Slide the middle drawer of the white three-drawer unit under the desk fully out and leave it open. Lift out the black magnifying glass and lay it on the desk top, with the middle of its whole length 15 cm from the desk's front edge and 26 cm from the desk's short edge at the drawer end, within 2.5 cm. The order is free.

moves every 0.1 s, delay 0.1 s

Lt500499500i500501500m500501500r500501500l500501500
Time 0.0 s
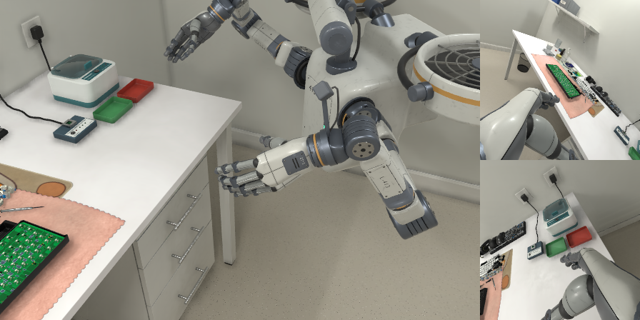C539 R453657560456550425436542565096t515488623i521606624m504606625r487607622l472604602e502666631 L495647429438542567570490571096t515512623i521394624m504394625r487393622l472396602e579682422

L497505502501500499500
L493513505503500497500i500502501
L487524509505499494500t500499501m500502500r500502500l500501501
L482533513508498492500t500497501i500502501m500501500r500501500l500502502
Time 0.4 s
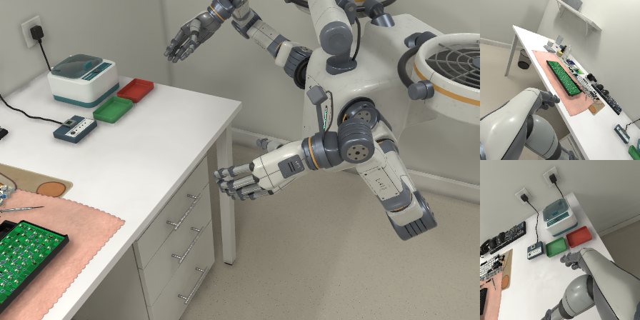C539 R453657560456550425436541565096t515488623i521606624m504606625r487607622l472604602e502666631 L493651430440542568570486570096t515511623i521396625m504395625r487394622l472397602e578683422

L479541516510498491500t500496501i500503501m500504500r500504500l500504502
L479544516510498491500t500498500i500502500m500501500r500501500l500499500
L480546517510497491500t500496500i500504500m500505500r500505500l500501501
L481547518511497492500t500494501i500501500m500501500r500505500l500502502
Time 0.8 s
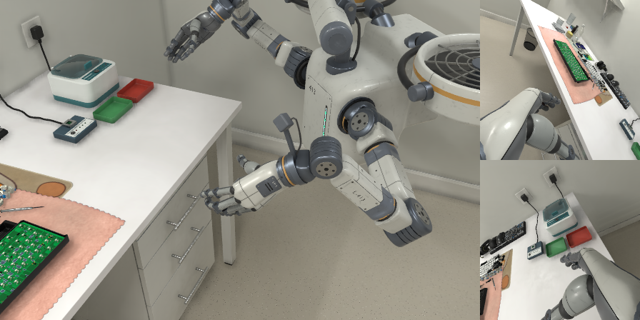C539 R453657560456550425436541565096t515488623i521606624m504606625r487607622l472604602e502666631 L484668437443539572564467569095t515508624i521399626m504397625r488397622l472398604e577689422

L482549519511497492500t500484503i500506502m500504500r500505500
L484549519511496492500t500498500i500504500m500505500r500504500
L486548520511496492500t500502499r500504500
L487549520511496493500t500506498i500500499m500505500r500504500
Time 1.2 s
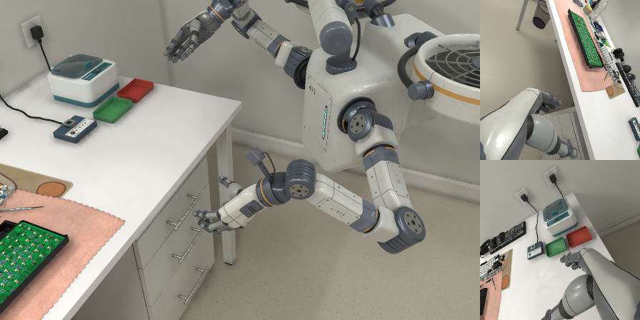C539 R453657560456550425436541565096t515488623i521606624m504606625r487607622l472604602e502666631 L476689446444534575556448565079t515498626i521405627m504403625r488403622l472402606e576696424

L489549520510496493500t500499499i500502499m500505500r500504500l500504502
L490549521511496493500i500504500m500505500r500504500l500505502
L492549521511495494500t500497500m500505500r500504500l501506503
L493550521511495494500t500496500i500505500m500504500r500504500l501502501
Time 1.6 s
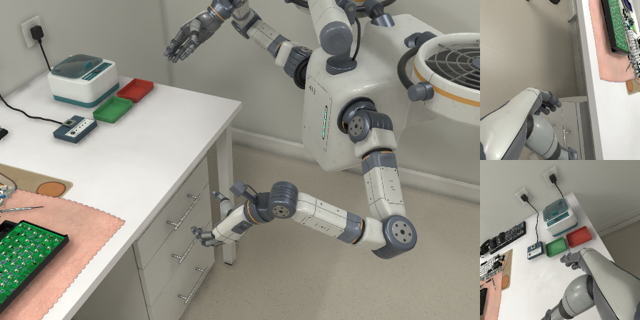C539 R453657560456550425436541565096t515488623i521606624m504606625r487607622l472604602e502666631 L471710455442527577546432558076t515499624i521408626m504408625r488408622l472406607e574706428

L495549522510495494500t500495500m500504500r500504500l500504501
L496549523510494494500i500504500m500504500r500504500l500504501
L497548524511494494500t500496500i500504500m500504500r500504500l500505501
L498549524511493494500t500498500i500501500m500501500r500504500l500503500
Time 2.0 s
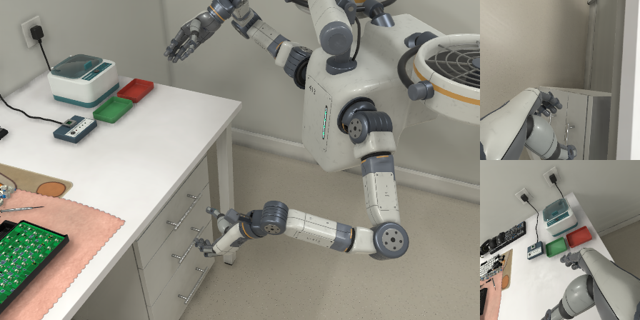C539 R453656560456550425436541565096t515488623i521606624m504606625r487607622l472604602e502666631 L469731465438520576535420549067t515495624i521412626m504413625r488413622l472411609e574716435

L499549524510493494500t500489500i500505500m500503500r500503500l500504500
L500548525510493494500t500496500m500504500r500503500l500503500
L501547526510492494500t500496500i500504500m500505500r500504500l500503500
L502547527510492494500t500496500i500502500m500502500r500505500l500505500
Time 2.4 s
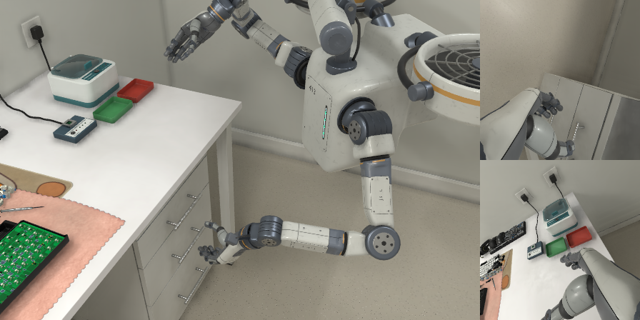C539 R453657560456550425436541565096t515488623i521606624m504606625r487607622l472604602e502666631 L468752475432513572523410538056t515488625i521417626m504417625r488417622l472415609e575727444

L502547528509492494500t500485498i500507499m500503499l500504500
L502546528509492494500t500496500i500505500m500505500r500504500l500504500
L502545530509492493500t500498500i500502500m500502500
L500544530509491493500t500494499i500505500m500504500l500501500
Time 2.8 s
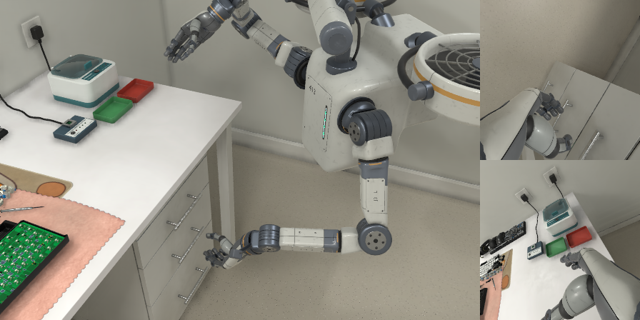C539 R453657560456550425436541565096t515488623i521606624m504606625r487607622l472604602e502666631 L469772487425510565511404526042t515480624i521423625m504422625r488422622l472420609e576735457

L498544531509490494500t500502500i500501500m500501500
L495545531509489494500e488511535
L491540528508488494500e483508534
L487536525507488494500
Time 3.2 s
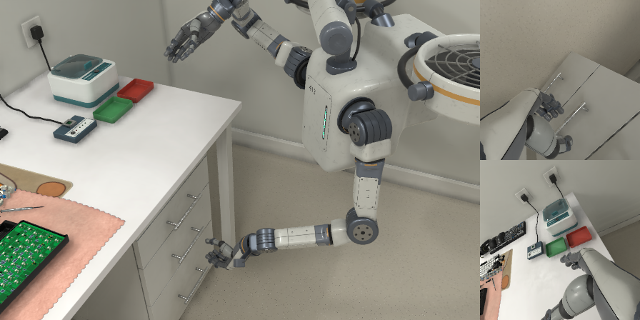C539 R453657560456550425436541565096t515488623i521606624m504606625r487607622l472604602e502666631 L467792500416508554499401513042t515481624i521424625m504423625r488423622l472421609e572741472

L487527520506490495500
L490518515504492496500
L494510508502495497500
hold
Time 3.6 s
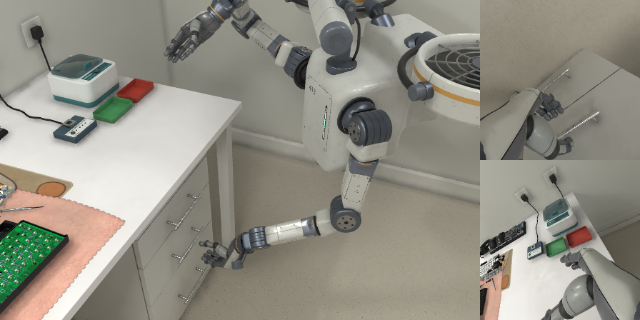C539 R453657560456550425436541565096t515488623i521606624m504606625r487607622l472604602e502666631 L462802507410510543491400505044t515483624i521424625m504423625r488423622l472421609e564743485

hold
L500500500
hold
L498500501t500499500r500502500l500502500
L491499504t500493500i500503500m500501500
